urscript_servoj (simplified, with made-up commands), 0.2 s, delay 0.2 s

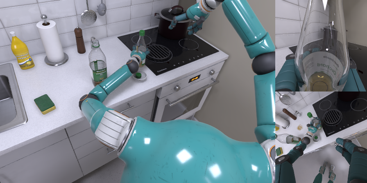R joints 124 30 -42 71 81 -98 137, 535 87 366, 40 40 -83, 43 -88 -22, 79, tips 0 -49 146, 12 47 146, -12 48 146. L joints 52 48 -24 93 -3 -36 148, 739 279 108, 100 -5 -7, -5 -100 1, 7, tips 0 12 142, 12 -13 142, -12 -11 142. Torso joints 445. Camera -249 137 736, 69 10 -72, 21 -97 7
right: servoj([2.1622, 0.5175, -0.7248, 1.2312, 1.4195, -1.7060, 2.3992])
right: rq_move(95)
right: set_thumb([0.000, -0.049, 0.146])
right: set_index([0.012, 0.047, 0.146])
right: set_middle([-0.012, 0.048, 0.146])
left: servoj([0.9041, 0.8356, -0.4118, 1.6247, -0.0593, -0.6304, 2.5805])
left: rq_move(241)
left: set_thumb([0.000, 0.012, 0.142])
left: set_index([0.012, -0.013, 0.142])
left: set_middle([-0.012, -0.011, 0.142])
set_torso([0.445])

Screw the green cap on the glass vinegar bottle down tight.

right: servoj([2.1730, 0.5168, -0.7237, 1.2265, 1.4196, -1.7097, 2.3986])
right: rq_move(93)
right: set_thumb([0.000, -0.049, 0.145])
right: set_index([0.012, 0.048, 0.146])
left: servoj([0.9069, 0.8351, -0.4092, 1.6300, -0.0514, -0.6363, 2.5749])
left: rq_move(78)
left: set_thumb([0.000, 0.059, 0.143])
left: set_index([0.012, -0.055, 0.146])
left: set_middle([-0.012, -0.052, 0.146])
set_torso([0.444])
